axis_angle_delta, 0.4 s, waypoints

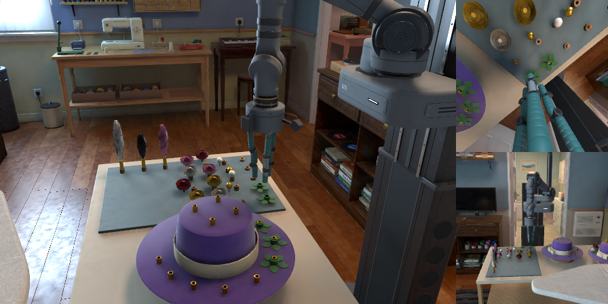R 356 -55 856, 0 0 -100, -2 -100 0, 29. Camera 652 831 1336, -20 -89 -41, -98 22 0

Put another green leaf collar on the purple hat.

position: -1.2 -6.1 -1.1; rotation: -0.01 -0.03 1.00 3.9
